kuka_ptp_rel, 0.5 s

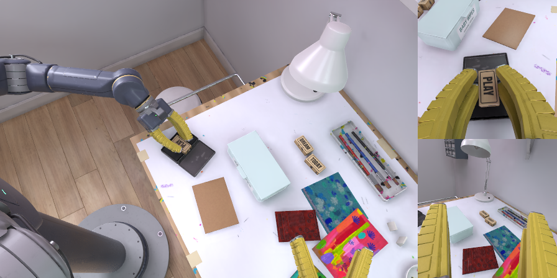R joints -25 33 55 102 -85 74 -86, 380 -620 1007, 91 40 -8, 40 -92 -1, 110. L joints 40 16 -70 96 -123 57 -53, 456 -168 817, -8 -81 -59, -100 10 0, 28. Camera 188 -435 1681, 35 22 -91, 54 -84 0

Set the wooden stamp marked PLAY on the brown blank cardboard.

L: PTP_REL {A1 -3.24, A2 -10.04, A3 -2.24, A4 -0.26, A5 -16.29, A6 1.06, A7 13.49}
L: GRIP(0.0)
